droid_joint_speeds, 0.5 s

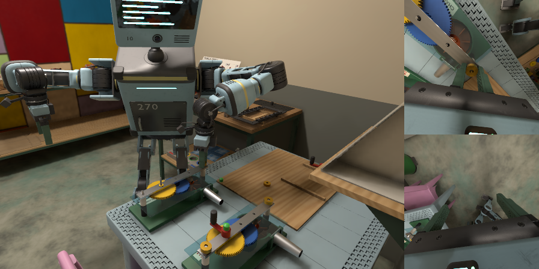R joints 142 81 -99 125 -81 98 -82, 393 -389 932, 1 0 -100, -81 -58 -1, 110. L joints 140 42 -117 118 96 -71 143, 449 183 837, 0 -1 -100, -95 33 0, 25. Torso joints 337. Base. Camera 1263 96 1308, -91 9 -40, 9 100 2

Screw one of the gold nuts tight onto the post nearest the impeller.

[0.00, 0.00, 0.00, 0.00, 0.00, 0.00, 0.00, 0.00, -0.05, 0.02, 0.06, 0.01, -0.04, -0.04, -2.20, 0.85, -0.001, 0.000, 0.000, 0.000]
